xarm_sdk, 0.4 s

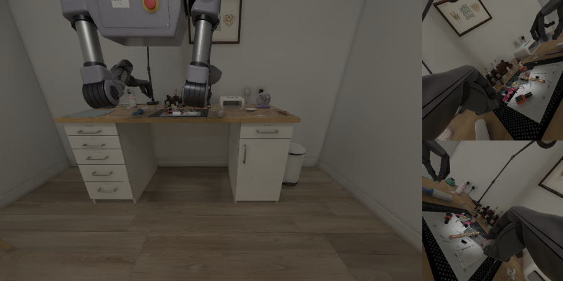R 384 -151 882, 41 24 -88, 76 44 47, 23, tips 15 27 125, 21 54 125, 5 77 126, -11 55 121, -25 30 77. L 385 151 883, 40 -23 -89, -77 44 -46, 0, tips 15 -41 124, 21 -51 125, 5 -50 125, -11 -51 122, -29 -52 109. Base. Camera -668 -213 982, 93 -3 -37, -3 -100 0
right.set_servo_cartesian([384.3, -151.2, 882.4, 151.9, 0.0, 120.0])
right.set_gripper_position(207)
right.move_thumb(14.7, 26.9, 125.1)
right.move_index(21.0, 54.2, 125.3)
right.move_middle(5.0, 76.5, 125.7)
right.move_ring(-11.4, 54.7, 121.5)
right.move_little(-25.1, 30.0, 76.9)
left.set_servo_cartesian([384.5, 150.8, 882.8, -152.3, -0.1, -119.9])
left.set_gripper_position(0)
left.move_thumb(14.6, -40.9, 123.9)
left.move_index(20.8, -51.2, 125.3)
left.move_middle(5.0, -49.5, 125.3)
left.move_ring(-11.1, -51.1, 121.8)
left.move_little(-29.2, -52.4, 109.5)
base.move(0.0, 0.0, 0.0)

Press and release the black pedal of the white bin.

right.set_servo_cartesian([384.2, -151.2, 882.4, 151.9, 0.0, 120.0])
right.set_gripper_position(181)
right.move_thumb(14.8, 29.3, 124.7)
right.move_index(20.9, 54.0, 125.9)
right.move_middle(5.0, 73.6, 125.0)
right.move_ring(-11.6, 55.0, 121.6)
right.move_little(-25.0, 29.8, 77.3)
left.set_servo_cartesian([384.4, 150.8, 882.8, -152.3, -0.1, -119.9])
left.move_thumb(15.7, -44.5, 123.5)
left.move_index(20.7, -49.0, 124.5)
left.move_middle(5.0, -48.7, 125.0)
left.move_ring(-11.6, -51.2, 121.7)
base.move(-0.1, -99.0, 0.4)
